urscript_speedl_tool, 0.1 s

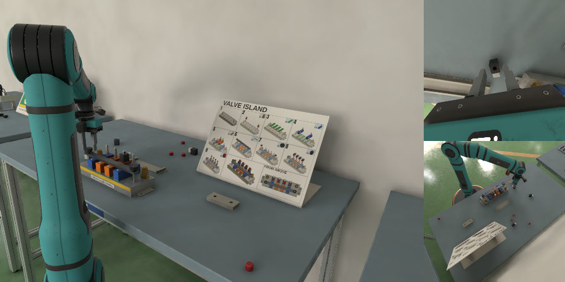R -487 420 1151, 0 100 0, 98 0 -20, 36. Camera 469, 1 31 95, 100 -4 0

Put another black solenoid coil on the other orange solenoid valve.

speedl(in_tool([0.001, 0.005, 0.053, 0.00, 0.00, 0.00]), a=5)
rq_move(171)
